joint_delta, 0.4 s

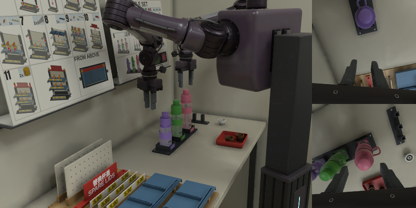R joints 109 22 -114 91 -72 17 153, 512 -90 262, 0 1 -100, 8 -100 -1, 64. L joints 120 50 -129 122 -68 8 72, 403 223 234, 0 1 -100, -100 -8 0, 28. Torso joints 880. Base. Camera -659 1030 632, 75 -59 -28, -63 -78 -3

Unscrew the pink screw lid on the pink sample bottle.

R455494487489529462499500 L500499500499500500500500 B500500500
